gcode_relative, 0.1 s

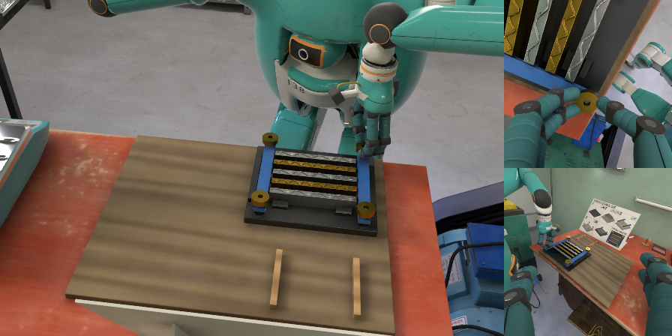R 248 -266 317, 63 71 -32, 78 -58 23, 126, tips 0 -75 146, 12 74 147, -12 74 147. L 329 147 64, 0 0 -100, -79 -61 0, 19, tips 0 19 144, 12 -18 146, -12 -16 146. Base. Camera 1238 272 725, -73 -27 -63, -38 93 3

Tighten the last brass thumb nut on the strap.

T2 G91 G1 X-0.5 Y0.0 Z-0.1 A-0.1 B0.4 C-12.7 S4.1
